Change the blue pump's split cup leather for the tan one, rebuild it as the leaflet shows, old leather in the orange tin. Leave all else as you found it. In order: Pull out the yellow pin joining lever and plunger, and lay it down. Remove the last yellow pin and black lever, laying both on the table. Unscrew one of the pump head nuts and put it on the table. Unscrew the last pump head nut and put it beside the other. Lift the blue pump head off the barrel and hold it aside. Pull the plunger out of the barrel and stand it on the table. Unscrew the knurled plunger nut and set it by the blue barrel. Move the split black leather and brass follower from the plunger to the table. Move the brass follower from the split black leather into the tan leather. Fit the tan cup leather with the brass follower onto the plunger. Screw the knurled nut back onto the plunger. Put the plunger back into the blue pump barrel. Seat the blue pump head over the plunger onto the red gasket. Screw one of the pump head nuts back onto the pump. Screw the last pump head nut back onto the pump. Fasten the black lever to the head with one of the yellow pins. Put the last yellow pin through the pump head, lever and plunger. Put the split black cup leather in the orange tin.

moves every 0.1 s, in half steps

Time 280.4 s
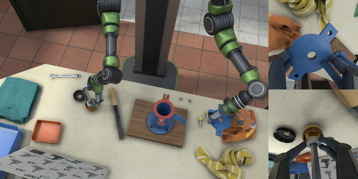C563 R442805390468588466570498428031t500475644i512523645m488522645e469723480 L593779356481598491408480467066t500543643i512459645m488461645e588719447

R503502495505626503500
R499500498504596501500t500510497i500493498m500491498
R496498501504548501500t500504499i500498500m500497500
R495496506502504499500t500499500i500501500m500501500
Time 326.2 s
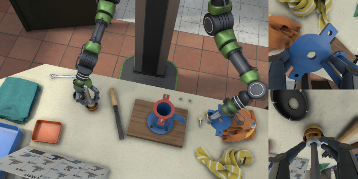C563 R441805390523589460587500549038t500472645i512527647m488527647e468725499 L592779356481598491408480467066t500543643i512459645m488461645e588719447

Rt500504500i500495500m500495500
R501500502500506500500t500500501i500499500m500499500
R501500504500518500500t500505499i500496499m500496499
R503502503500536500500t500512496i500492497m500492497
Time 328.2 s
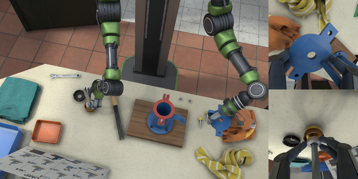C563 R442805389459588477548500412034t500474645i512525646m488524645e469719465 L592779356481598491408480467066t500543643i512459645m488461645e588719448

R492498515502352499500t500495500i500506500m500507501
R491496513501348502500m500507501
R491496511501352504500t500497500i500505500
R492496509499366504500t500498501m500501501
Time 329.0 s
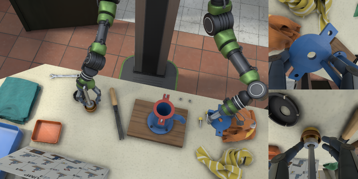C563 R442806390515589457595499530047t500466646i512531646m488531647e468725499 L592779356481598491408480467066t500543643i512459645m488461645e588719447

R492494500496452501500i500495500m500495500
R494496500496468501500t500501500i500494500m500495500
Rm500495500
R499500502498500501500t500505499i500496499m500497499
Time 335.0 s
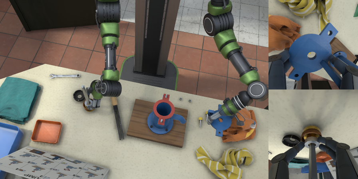C563 R441806388460589478548500412036t500468645i512520646m488523646e469719464 L593779356481598491408480467066t500543643i512459645m488461645e588719448

R493496512500352500500t500497500i500503500
R491494511499350502500i500503500
R490496509499354502500t500501500
R492496507497366503500t500503500i500502500
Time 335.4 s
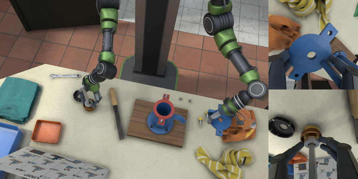C563 R440806389488589457596499471041t500466645i512523645m488526646e467725489 L592779356481598491408480467066t500543643i512459645m488461645e588719447

R493496504497380503500t500504500
R493496504494398502500
R492496502494416502500t500499500i500500501m500497500
R492494500494436502500t500502500i500500501m500499500
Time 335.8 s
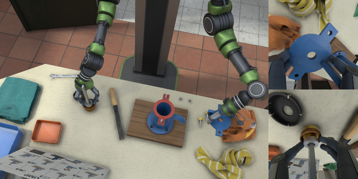C563 R440806390515589457595498530041t500467645i512524645m488525646e468725498 L592779356481598491408480467066t500543643i512459645m488461645e588719447

R494494500497452503500t500508499i500496500m500495499
R496496499497468503500t500514497i500492498m500492498
Rt500516496i500490497m500490497
R499498502498500501500
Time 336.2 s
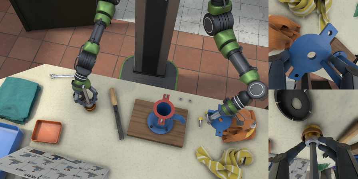C563 R440805389523589460587500550032t500472644i512522646m488520645e468725497 L592779356482598491408480467066t500543643i512459645m488461645e588719447

R499498504500516500500t500515496i500487496m500492498
R502500506500534500500m500493499
R504502505500550500500t500512497i500488497m500495500
R506504505500568500500t500510498i500490498m500496500
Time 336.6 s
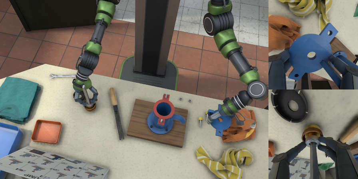C563 R440805390518589458593499538030t500473644i512522646m488519645e468725498 L592779356482598491408480467066t500543643i512459645m488461645e588719447

R504504501498584501500t500512497i500489497m500495499
R504504499499604502500t500513496i500487496m500494499
R503504497501620504500t500514496m500493499
R503504497501636504500t500515496i500486496m500492499
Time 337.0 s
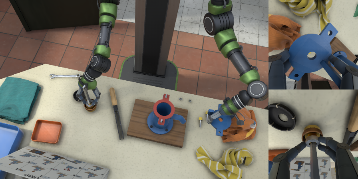C563 R441805389496589454599498489030t500473644i512521646m488519644e467725494 L593779356481598491408480467066t500543643i512459645m488461645e588719447

R503504497501648504500
R503504497503654503500
R503504497505650503500
R502504499507628502500
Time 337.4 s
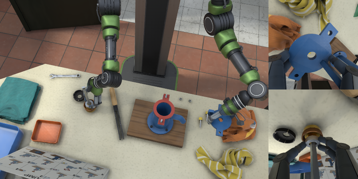C563 R441805388464588469562498422030t500473645i512521646m488519644e469721471 L593779356481598491408480467066t500543643i512459645m488461645e588719447

R499504504506598500500
R498504509506562500500
hold
hold
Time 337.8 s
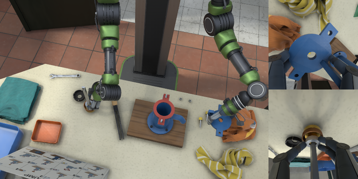C563 R441805388454588488525499403030t500474645i512521646m488519645e469714454 L593779356481598491408480467066t500543643i512459645m488461645e588719447

hold
Rt500513496i500486495
Rt500512497m500492498
R496506509503500497500t500508498i500489497m500494499
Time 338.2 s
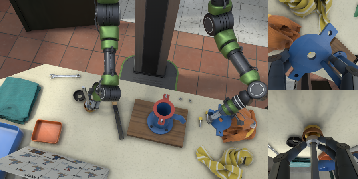C563 R441805388454588489523500403029t500474645i512522647m488520645e469714453 L593779356481598491408480467066t500543643i512459645m488461645e588719447

R495504510503488497500t500503499i500496499m500498500
R495502510503472497500t500499500i500501500m500501500
R493504512501434498500t500498500i500502500m500502500
R494504514501398498500t500497500i500503500m500504500
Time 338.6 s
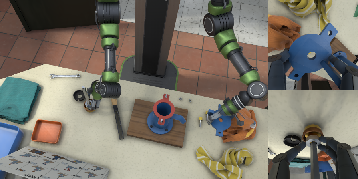C563 R441805388458589481541500409033t500472645i512525647m488520645e469716459 L592779356481598491408480467066t500543643i512459645m488461645e588719447

R492502515500368500500t500496500i500503500m500506501
R492500515500352500500t500494501i500507500m500511502
R491498513501348502500t500496501i500505500m500511502
R491496513499352502500t500499500i500506499m500510501
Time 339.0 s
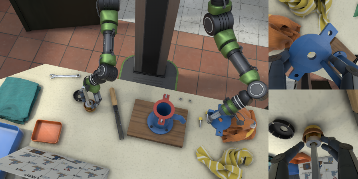C563 R440805389485589458592498462046t500467645i512528646m488531647e468724484 L592779356481598491408480467066t500543643i512459645m488461645e588719447

R493496510499366502500t500501500i500505500m500503500
R492498509497380503500i500505500m500499500
R493496504497398503500i500501500
R490496503495416504500t500504500i500496500m500496500
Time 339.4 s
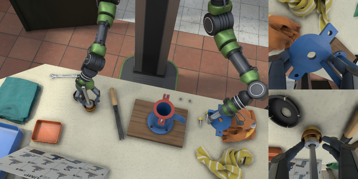C563 R440806390513589457597497525047t500468645i512533646m488532647e468725497 L592779356481598491408480467066t500543643i512459645m488461645e588719447

R490494501494436502500t500505500i500489500m500490500
R492494500494452502500t500499500m500495500
R494496500496468501500t500499500i500496500m500495500
Rt500502500i500499500m500499500
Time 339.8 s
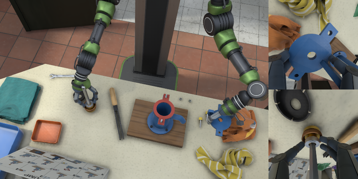C563 R440805389524589460587499549039t500468645i512525647m488525647e468725497 L592779356482598491408480467066t500543643i512459645m488461645e588719447

R498500501498496501500t500508499i500497499m500496499
R499500502498506501500t500509498i500496499m500496499
R501500504500514500500t500509498i500495499m500495499
R502502506500520500500t500509498i500495499m500495499
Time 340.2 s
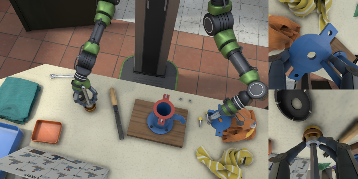C563 R439805389522589459588499547033t500473645i512522646m488522646e468725497 L592779356482598491408480467066t500543643i512459645m488461645e588719447

R504502505500526500500t500509498i500495499m500494499
R504502505500530500500t500510498i500494499m500493499
R503502503500532500500t500511497m500492498
R503502503500534500500t500512497i500494499m500492498
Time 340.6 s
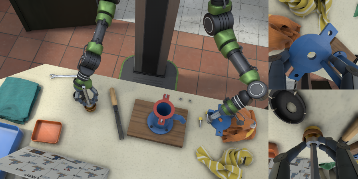C563 R440805390516589456595499533030t500474645i512521646m488522646e468725498 L592779356481598491408480467066t500543643i512459645m488461645e588719447

R502502501500538500500t500513496i500493498m500491497
R501500502501542502500t500514496i500492498m500490497
R501500502501546502500
R501500502501550502500m500489497
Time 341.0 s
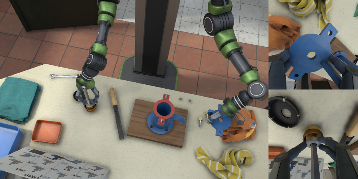C563 R440805390506589454599499511029t500475645i512521646m488521645e468725498 L593779356481598491408480467066t500543643i512459645m488461645e588719447

R500502500501546502500
R500502500501538502500m500490498
R498502501501524502500m500491498
hold
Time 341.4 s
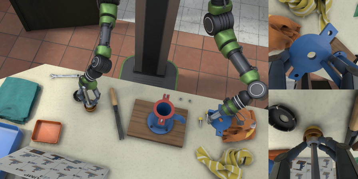C563 R440805390497589454600499492028t500475645i512521646m488521645e468725495 L593779356481598491408480467066t500543643i512459645m488461645e588719447

Rt500511497m500492499
hold
Rm500492499
Rt500510497
R499500502500500500500m500493499
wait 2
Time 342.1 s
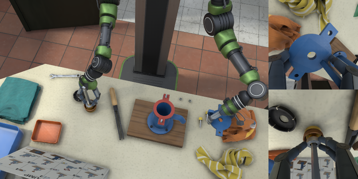C563 R440805390497589454600499492028t500476645i512521646m488521646e468725495 L592779356481598491408480467066t500543643i512459645m488461645e588719447

hold
R499498502500500500500
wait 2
Ri500491497m500491498
Rm500492498
Rt500505499i500496499m500496499
Rt500499500i500501500m500501500
Rt500498500i500502500m500502500
Rt500497500i500503500m500503500
Rt500496500i500504500m500505500
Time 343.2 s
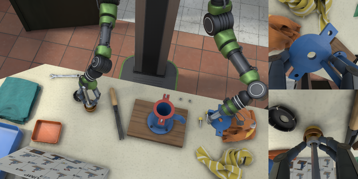C563 R440805390497589454600499492033t500473645i512524646m488523646e468725495 L592779356481598491408480467066t500543643i512459645m488461645e588719447

Rt500494500i500508500m500509500
Rt500496500m500509500
Rm500505500 Lm500516497
hold
